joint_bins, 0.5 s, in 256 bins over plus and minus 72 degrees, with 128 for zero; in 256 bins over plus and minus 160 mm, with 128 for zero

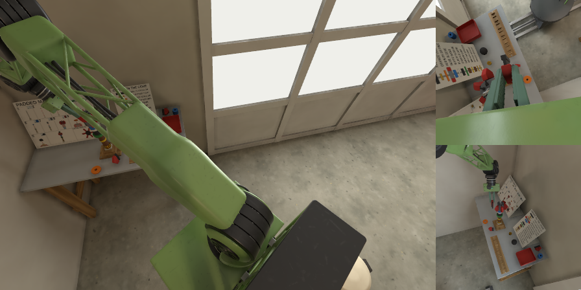R joints -13 57 76 -17 73 -27, 930 124 390, -33 -36 -87, -75 67 1, 15. Torso joints 873. Base. Camera -8 143 1066, 43 -42 -80, -70 -71 0

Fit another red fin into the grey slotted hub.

127 141 97 122 142 110 19 128 128 128 128
